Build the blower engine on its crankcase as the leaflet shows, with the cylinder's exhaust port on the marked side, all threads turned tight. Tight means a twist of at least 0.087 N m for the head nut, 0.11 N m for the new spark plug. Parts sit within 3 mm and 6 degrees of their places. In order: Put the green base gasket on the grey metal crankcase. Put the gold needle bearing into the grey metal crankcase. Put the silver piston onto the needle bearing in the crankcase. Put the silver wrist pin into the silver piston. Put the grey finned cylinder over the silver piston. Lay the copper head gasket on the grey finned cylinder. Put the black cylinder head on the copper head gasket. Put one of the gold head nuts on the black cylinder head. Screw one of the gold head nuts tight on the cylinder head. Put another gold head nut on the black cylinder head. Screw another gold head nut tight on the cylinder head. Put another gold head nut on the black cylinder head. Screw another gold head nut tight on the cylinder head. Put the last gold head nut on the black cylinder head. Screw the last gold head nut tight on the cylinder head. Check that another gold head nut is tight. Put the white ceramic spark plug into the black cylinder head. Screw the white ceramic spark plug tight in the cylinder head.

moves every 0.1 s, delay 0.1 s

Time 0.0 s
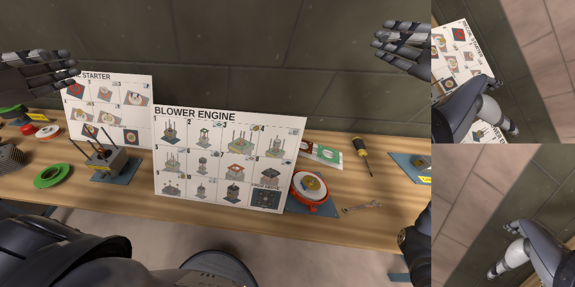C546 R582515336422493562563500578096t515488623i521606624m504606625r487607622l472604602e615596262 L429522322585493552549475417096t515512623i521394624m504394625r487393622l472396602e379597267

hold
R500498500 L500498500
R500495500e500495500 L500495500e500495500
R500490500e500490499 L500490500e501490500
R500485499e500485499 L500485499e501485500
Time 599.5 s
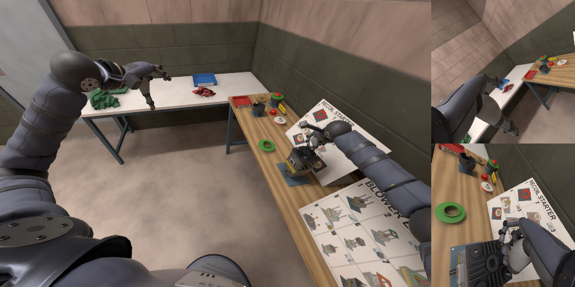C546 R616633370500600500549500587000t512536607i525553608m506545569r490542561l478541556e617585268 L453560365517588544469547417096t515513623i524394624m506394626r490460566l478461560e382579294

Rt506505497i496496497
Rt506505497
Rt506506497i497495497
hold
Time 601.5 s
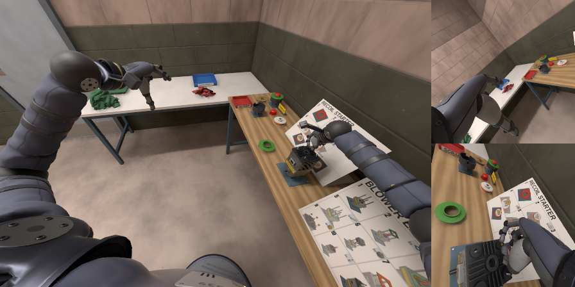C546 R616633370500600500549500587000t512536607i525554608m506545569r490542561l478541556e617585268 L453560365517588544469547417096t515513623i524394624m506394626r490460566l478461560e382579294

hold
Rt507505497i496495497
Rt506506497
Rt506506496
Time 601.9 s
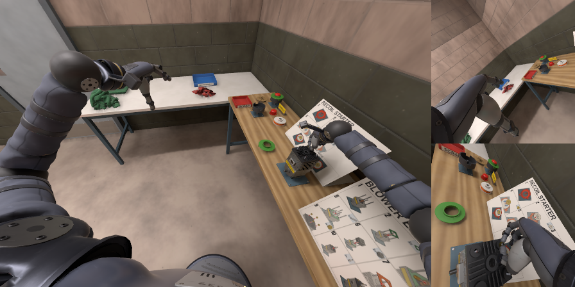C546 R616633369500600500549500587000t516535607i520555608m506545569r490542561l478541556e617585268 L453560365517588544469547417096t515513623i524394624m506394626r490460566l478461560e382579294

Rt503500499i499501499
Rt503499499i499504500
Rt502498499i499505500
Rt500498499i502504500
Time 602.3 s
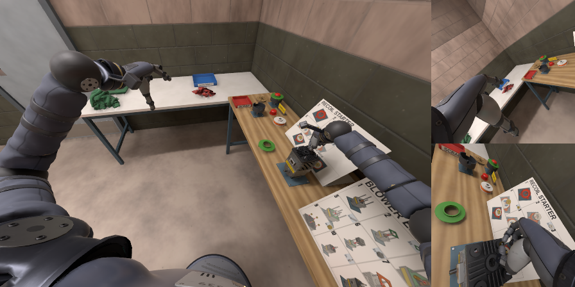C546 R616634369500600500549500587003t519533607i518557608m506545569r490542561l478541556e617585268 L453560365517588544469547417096t515513623i524394624m506394626r490460566l478461560e382579294

Rt495499500i505501500
Rt491501500i508498500
Rt491502500i508497500
Rt495503500i504496500
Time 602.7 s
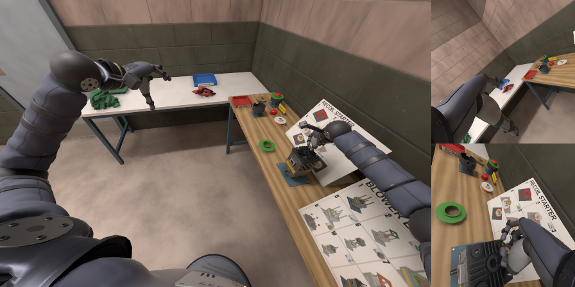C546 R615633369500600500549500587005t513532606i525559608m506545569r490542561l478541556e617585268 L453560365517588544469547417096t515513623i524394624m506394626r490460566l478461560e382579293

Rt500505499i499494498
Rt504508498i495492497
Rt506507499
hold
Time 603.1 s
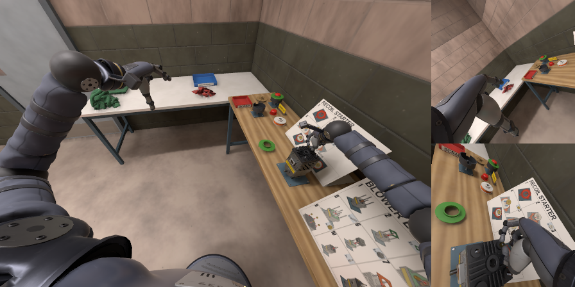C546 R616633369500600500549500587000t511536606i525553607m506545569r490542561l478541556e617585268 L453560365517588544469547417096t515513623i524394624m506394626r490460566l478461560e382579293

Rt505505498
Rt505505497i497496497
Rt506505497
Rt506505497i496496497
Rt506505497
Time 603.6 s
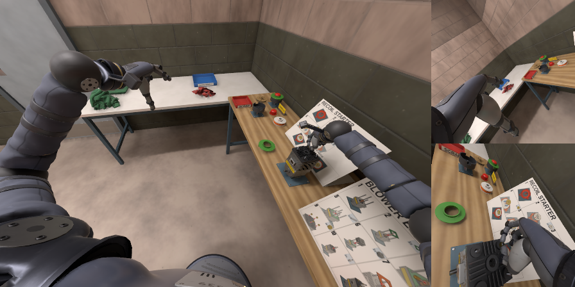C546 R616633369500600500549500587000t513536607i523554608m506545569r490542561l478541556e617585268 L453560365517588544469547417096t515513623i524394624m506394626r490460566l478461560e382579294

Rt506506497
Rt506506497
Rt504506497
Rt503503498i500498499
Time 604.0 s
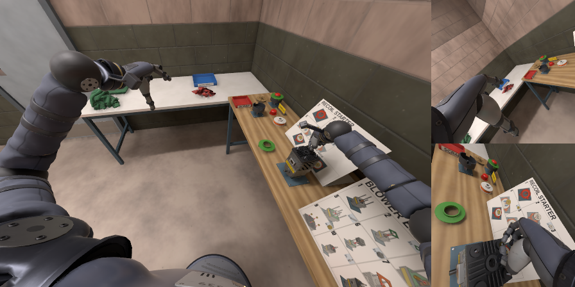C546 R616633369500600500549500587001t517534607i519555608m506545569r490542561l478541556e617585268 L453560365517588544469547417096t515513623i524394624m506394626r490460566l478461560e382579294

Rt503500499i499503500
Rt503498499i499505500
hold
Rt500498500
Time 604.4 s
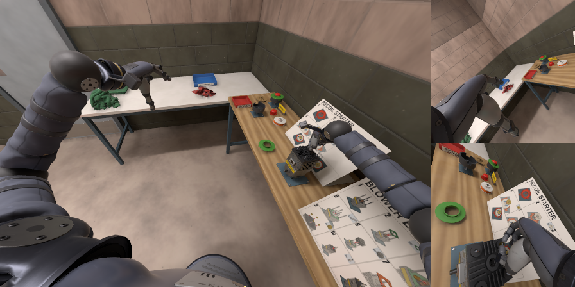C546 R615633369500600500549500587003t519533606i519558608m506545569r490542561l478541556e617585268 L453560365517588544469547417096t515513623i524394624m506394626r490460566l478461560e382579294

Ri501501500
Rt498500500
Rt500501500i499500500
Rt499500500i499502500m500499503r500500502l500500501
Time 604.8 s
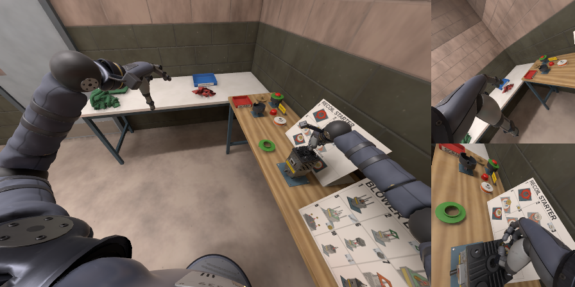C546 R615633369500600500549500587006t519532606i519560608m506545569r490542561l478541556e617585268 L453560365517588544469547417096t515513623i524394624m506394626r490460566l478461560e382579293

Rt499500500m500499505l500500502
Ri500500501r500498505l501498504
R500500500500497500500i500495500
R500500499500493500500l501499502
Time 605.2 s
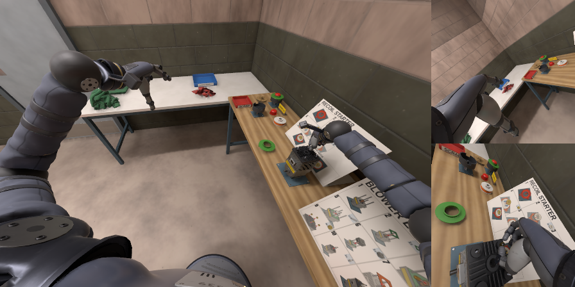C546 R616633369500600500549500587006t518532606i518562608m506544573r490542564l478540558e617585268 L453560365517588544469547417096t515513623i524394624m506394626r490460566l478461560e382579293

R500501499500493500500i501494500
Ri501495500
Ri501495500
R500500499t500503499i500498498r500500499l500500499
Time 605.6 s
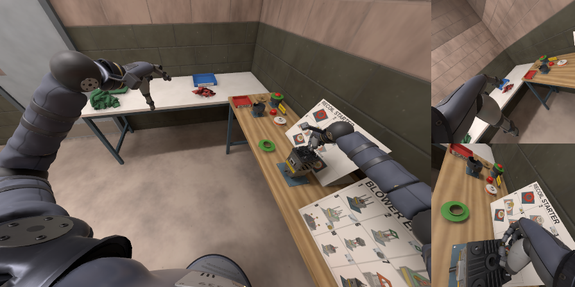C546 R615634370500600500542500591003t518532606i519556608m506544574r490540566l479539560e617585267 L453560365517588544469547417096t515513623i524394624m506394626r490460566l478461560e382579293

R500500499500501500500t500510496i501493495m500500498r500500497l500500498
R500500499500502500500t502516492i503487490m500500497l501500497
R500500499500506500500t502517490i504484488m500500497r500500497
R500500499500512500500t501513493i503486491m500500497r500500497l501501497
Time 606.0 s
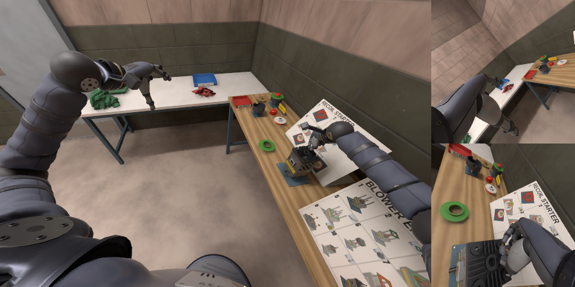C546 R615634369500600500543500590000t518534606i519555608m506544572r490540564l479539558e617585267 L453560365517588544469547417096t515513623i524394624m506394626r490460566l478461560e382579293

R499500499500516500500t500509496i502490494m500500497r500500497
R499500499500518500500t500507497i502491495m500500497r500500497l500500498
R499500499500518500500m500500497r500500497l500500498
R499500499500517500500t501510495i502489493m500500497l500500498e493498510
